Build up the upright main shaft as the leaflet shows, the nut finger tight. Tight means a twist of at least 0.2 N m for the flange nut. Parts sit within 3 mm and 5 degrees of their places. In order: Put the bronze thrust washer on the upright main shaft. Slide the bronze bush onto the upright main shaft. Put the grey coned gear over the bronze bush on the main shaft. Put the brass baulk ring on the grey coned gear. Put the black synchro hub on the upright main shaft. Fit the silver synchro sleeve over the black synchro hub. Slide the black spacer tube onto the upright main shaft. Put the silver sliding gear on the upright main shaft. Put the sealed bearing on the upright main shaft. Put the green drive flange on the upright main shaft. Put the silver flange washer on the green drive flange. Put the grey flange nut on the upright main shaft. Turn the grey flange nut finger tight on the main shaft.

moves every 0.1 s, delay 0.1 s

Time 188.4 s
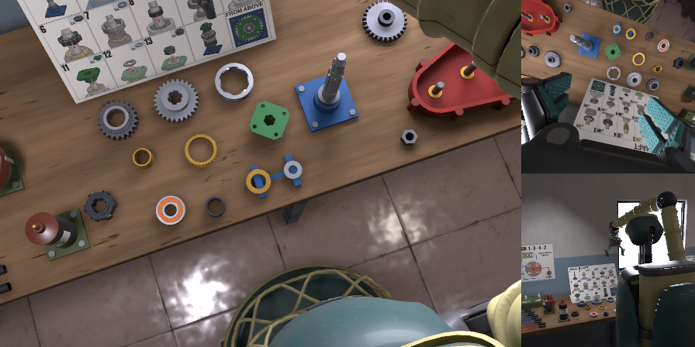C579 R495673347499600501405500468112e571579260

hold
B495500500
B482500500
B468500500
B457500500
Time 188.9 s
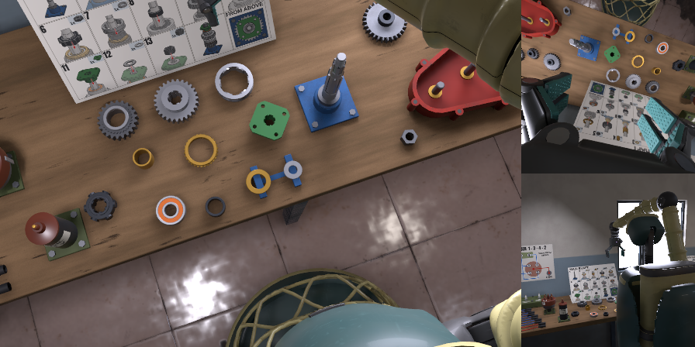C579 R497673342500600500405500468112e572579256

B451500500
B452500500
B461500499
B474500499
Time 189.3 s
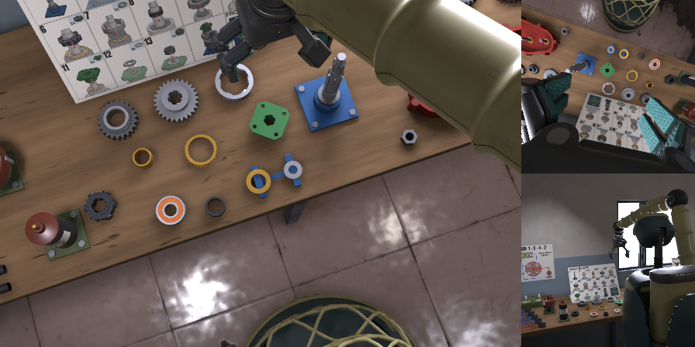C579 R504673322499600501405500468112e579579238

hold
hold
hold
hold
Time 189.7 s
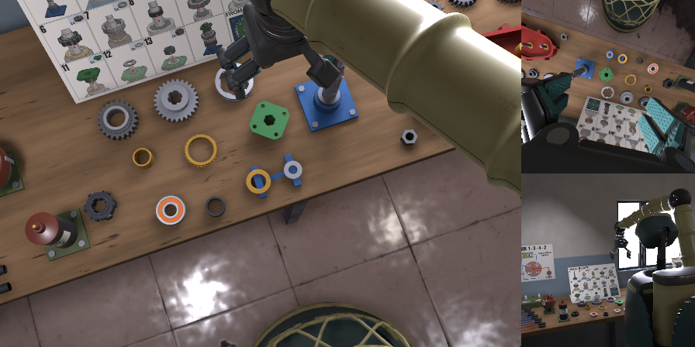C579 R505673319499600500405500468112e581579231

hold
hold
R499503499499497499460
R499506497498492499460
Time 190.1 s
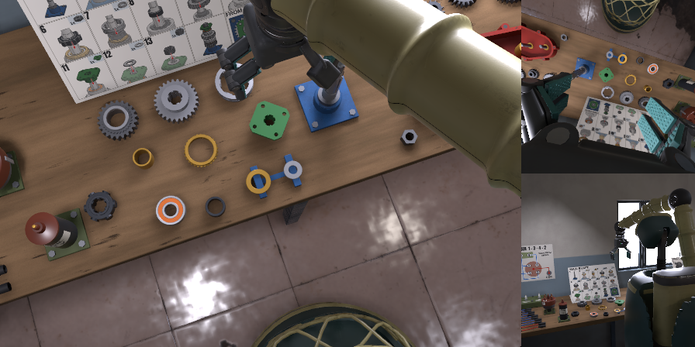C579 R505673318500600500405500467112e581579231

R498511495497486498460
R498517494495479497474
R497522492493474496500
R497525490493471495500
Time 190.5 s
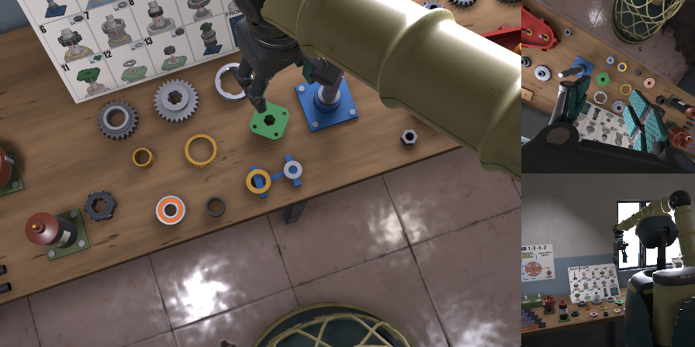C579 R504679316504600495417501444066e582581238

R497526490494469494500
R497525490494469493500
R497525490495469493500
R497525490496469492500
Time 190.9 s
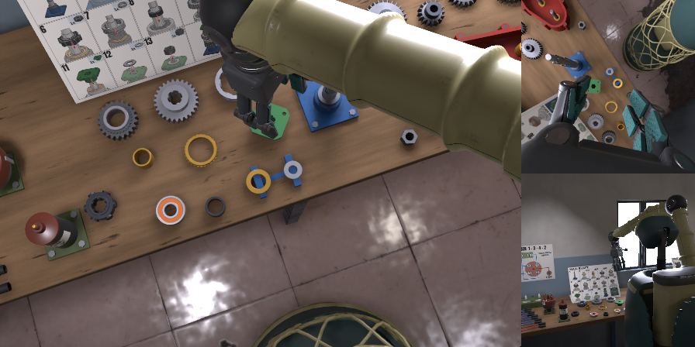C579 R503690312518598490451500413066e582585250

R497524490497469491500
R496525491498469491500
R496526491499469491500
R497525491501469492500e485505505
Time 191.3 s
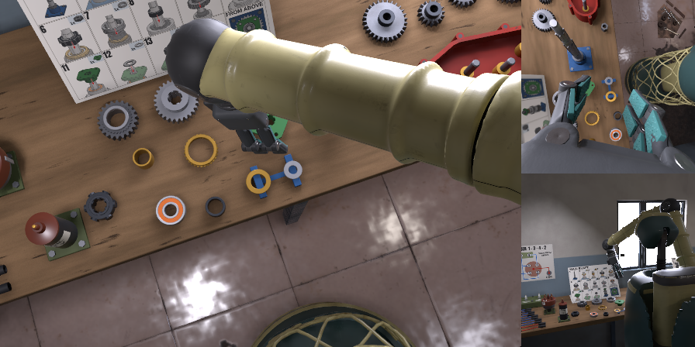C579 R502702308533594499498500400066e575589256

R497524491502469492500
R497525491502469492500
R496525491503470492500
R496524491505470493500
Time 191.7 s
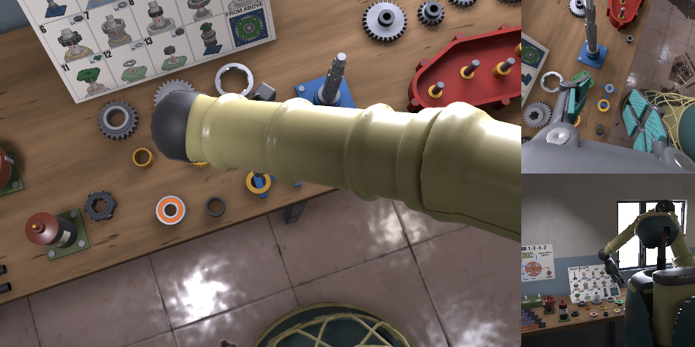C579 R500713304541589520544499410066e568591257

R496524491506469494500
R496524491506469494500e485499486
R496525491507469495500e487500488
R496525491508468496500e493503500
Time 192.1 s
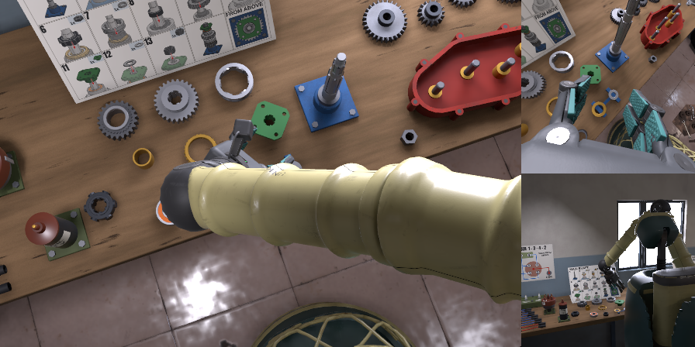C579 R498724300534582546580500440066e560590251

R495524491508469497500e494503504
R495525492507470498500e496507512
R495526493507474499500e492509511
R497525496506479500500e486508505
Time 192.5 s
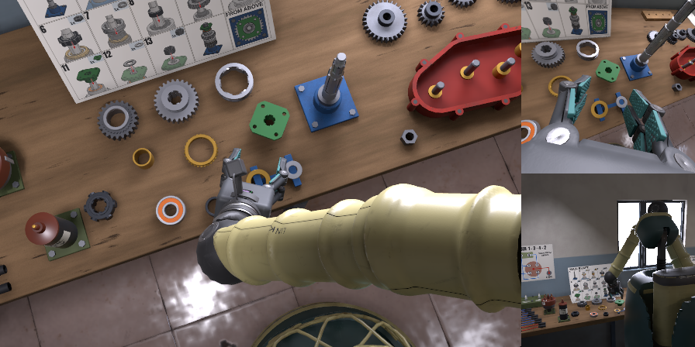C579 R496735296512574566598499482066e557592253

R498521498503488500500
R499514500501495501500
R500507502
R501502501
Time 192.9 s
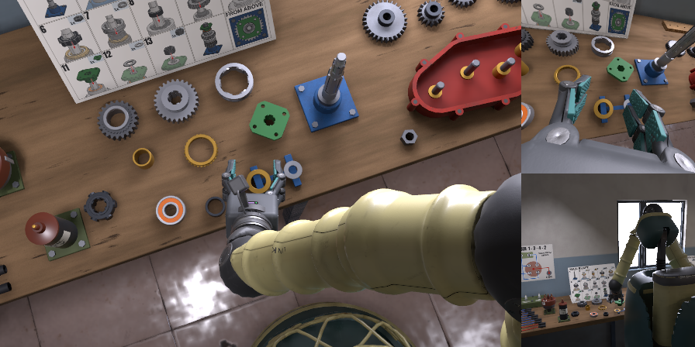C579 R496743296501571571600500499066e551595255

hold
hold
R501504501e500505509
R501510503e500511520
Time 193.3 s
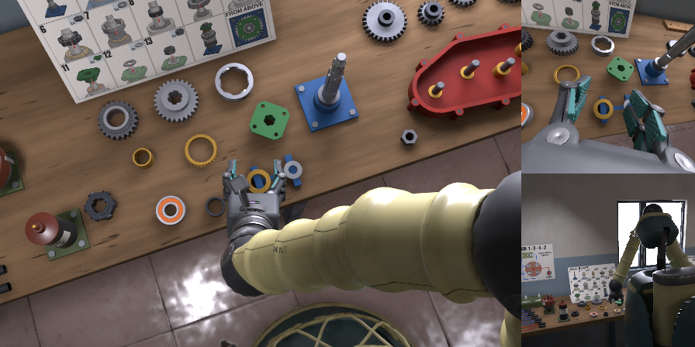C579 R496744296501571571600500499066e551596255

R502519505e498519530
R503525506e492522528
R502525506e486519519
R501521504e485515512
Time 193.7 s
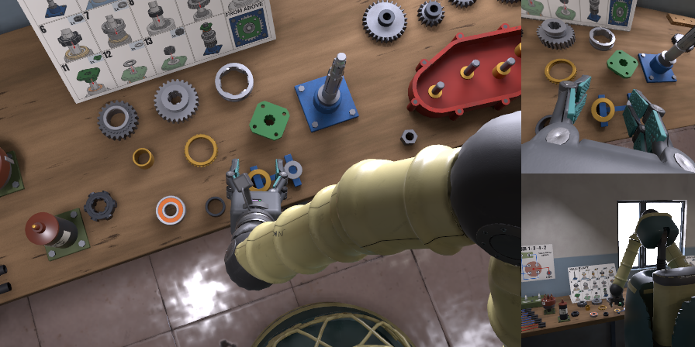C579 R497753299501571570600500498066e550603266

R501516502e488512508
R501511500e492509505
R500505500e496504502
Re499502501
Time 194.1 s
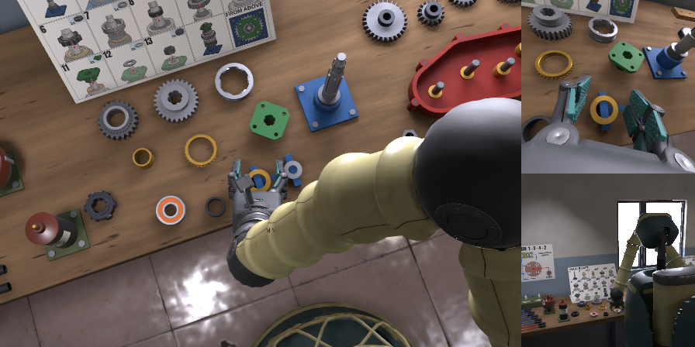C579 R497759299501571571600500498066e545608270

hold
R501500500500500500460
R500500500500500500460
R500500500500500500460
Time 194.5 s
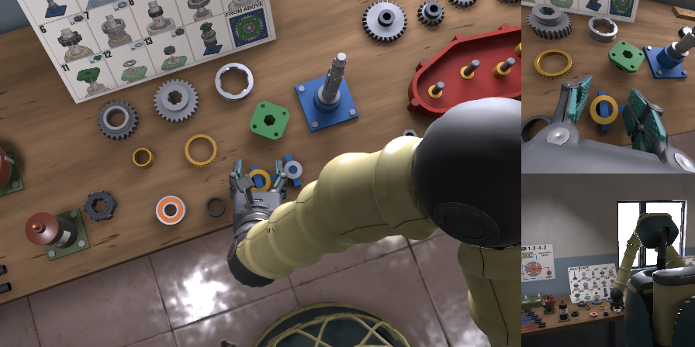C579 R497759299501571571600500498055e544608270

R500500500500500500460
R500500500500500500490
R500500500500500500490
R500500500500500500490
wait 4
R500494499
R500486500
